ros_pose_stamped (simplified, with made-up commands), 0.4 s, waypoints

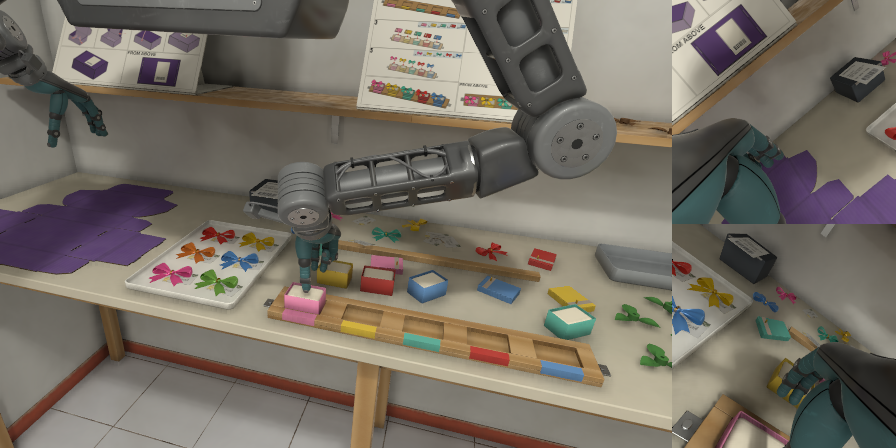R 120 -96 68, 0 0 -100, 99 10 0, 58, tips 15 10 124, 24 83 125, 6 83 125, -10 40 66. L 145 475 248, 1 -1 -100, -100 2 -1, 96, tips 15 12 123, 21 -106 124, 4 -106 125, -13 -107 122. Base. Camera -491 -363 476, 85 32 -41, 37 -93 5
right_pose: {position: {x: 0.1198, y: -0.0957, z: 0.0677}, orientation: {x: 0.669, y: 0.743, z: -0.001, w: 0.001}}
right_gripper: {position: 0.0579}
right_thumb: {thumb_x: 0.0150, thumb_y: 0.0104, thumb_z: 0.1244}
right_index: {index_x: 0.0238, index_y: 0.0832, index_z: 0.1253}
right_middle: {middle_x: 0.0063, middle_y: 0.0835, middle_z: 0.1250}
right_ring: {ring_x: -0.0099, ring_y: 0.0400, ring_z: 0.0658}
left_pose: {position: {x: 0.1446, y: 0.4752, z: 0.2483}, orientation: {x: -0.699, y: 0.715, z: -0.006, w: 0.001}}
left_gripper: {position: 0.0960}
left_thumb: {thumb_x: 0.0151, thumb_y: 0.0120, thumb_z: 0.1231}
left_index: {index_x: 0.0211, index_y: -0.1057, index_z: 0.1242}
left_middle: {middle_x: 0.0040, middle_y: -0.1062, middle_z: 0.1253}
left_ring: {ring_x: -0.0126, ring_y: -0.1069, ring_z: 0.1215}
base: {forward: 0.0000, left: 0.0000, turn_left: 0.000}

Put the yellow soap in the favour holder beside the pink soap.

right_pose: {position: {x: 0.2174, y: -0.1147, z: 0.0638}, orientation: {x: 0.689, y: 0.724, z: 0.002, w: 0.002}}
right_gripper: {position: 0.0589}
right_thumb: {thumb_x: 0.0150, thumb_y: 0.0101, thumb_z: 0.1244}
right_middle: {middle_x: 0.0063, middle_y: 0.0835, middle_z: 0.1251}
right_ring: {ring_x: -0.0099, ring_y: 0.0400, ring_z: 0.0654}
base: {forward: -0.0003, left: 0.0000, turn_left: 0.000}
